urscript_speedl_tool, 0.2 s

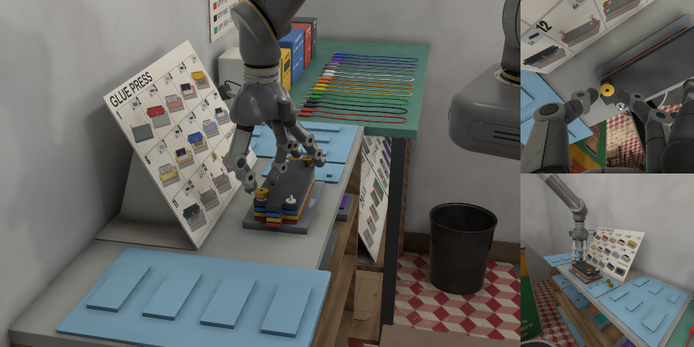R -2 518 1197, 0 100 0, 74 0 67, 28, tips 0 -27 176, 30 118 162, 0 25 178, -30 117 163. Base. Camera 616, 0 39 92, 100 1 0

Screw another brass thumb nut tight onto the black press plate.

speedl(in_tool([-0.002, 0.001, -0.031, -0.02, -0.03, -2.10]), a=5)
rq_move(207)
set_thumb([0.000, 0.000, 0.000])
set_index([0.000, 0.006, -0.007])
set_middle([0.000, 0.000, 0.000])
set_ring([0.000, 0.012, -0.010])
set_base([0.000, 0.000, 0.00])
